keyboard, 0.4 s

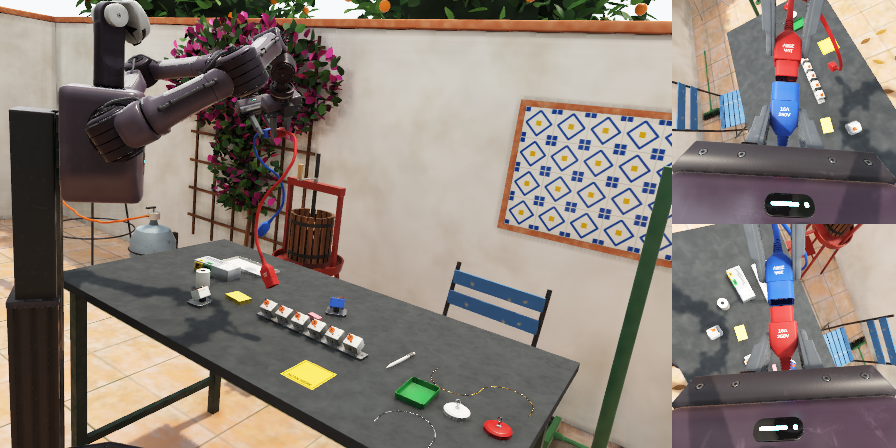R -157 112 1584, -2 85 52, 79 -30 53, 33. L -207 123 1665, 54 73 -42, -80 31 -51, 33. Base. Camera 660, 3 23 97, 99 -11 0

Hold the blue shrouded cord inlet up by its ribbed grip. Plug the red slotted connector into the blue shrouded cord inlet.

R> a5 f1 w7 x33 L> x33
